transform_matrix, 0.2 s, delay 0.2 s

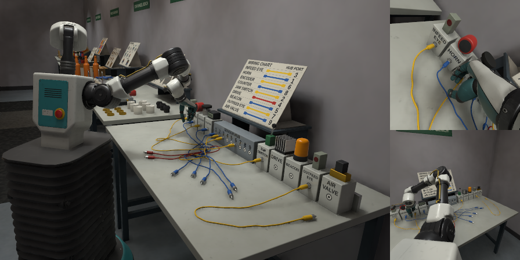R 494 -433 82, 0 1 -100, 83 -55 -1, 23, tips 15 27 124, 23 66 125, 6 66 125, -10 40 66, -22 39 59. Base. Camera -1102 -846 522, 93 21 -29, 23 -97 3
matrix: 0.550 0.835 -0.004 0.494 0.835 -0.550 0.006 -0.433 0.003 -0.006 -1.000 0.082; gripper: 0.023; thumb: 0.015 0.027 0.124; index: 0.023 0.066 0.125; middle: 0.006 0.066 0.125; ring: -0.010 0.040 0.066; little: -0.022 0.039 0.059
base: 0.000 0.000 0.000

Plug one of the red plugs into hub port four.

matrix: 0.550 0.835 -0.004 0.494 0.835 -0.550 0.006 -0.432 0.003 -0.006 -1.000 0.082; thumb: 0.015 0.027 0.125; middle: 0.005 0.066 0.125; little: -0.021 0.039 0.059
base: -0.028 -0.006 0.026
